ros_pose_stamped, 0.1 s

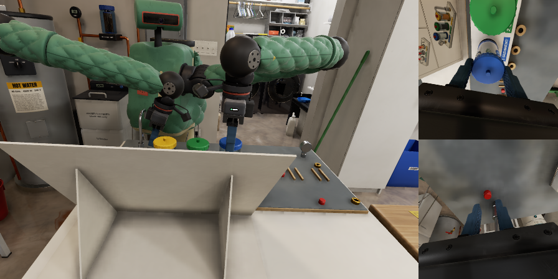R 492 180 963, 8 -30 -95, 97 26 0, 28. L 618 468 1066, -1 0 -100, -99 -11 1, 56. Base. Camera 1135 521 1314, -88 -19 -43, -24 97 6
right_pose: {position: {x: 0.4919, y: 0.1799, z: 0.9633}, orientation: {x: 0.600, y: 0.784, z: -0.096, w: 0.124}}
right_gripper: {position: 0.0279}
left_pose: {position: {x: 0.6180, y: 0.4676, z: 1.0657}, orientation: {x: 0.744, y: -0.668, z: -0.003, w: 0.001}}
left_gripper: {position: 0.0563}
base: {forward: 0.0000, left: 0.0000, turn_left: 0.000}

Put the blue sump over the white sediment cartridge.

right_pose: {position: {x: 0.4920, y: 0.1800, z: 0.9635}, orientation: {x: 0.600, y: 0.785, z: -0.096, w: 0.123}}
left_pose: {position: {x: 0.6180, y: 0.4676, z: 1.0657}, orientation: {x: 0.572, y: -0.821, z: -0.002, w: 0.003}}
left_gripper: {position: 0.0465}
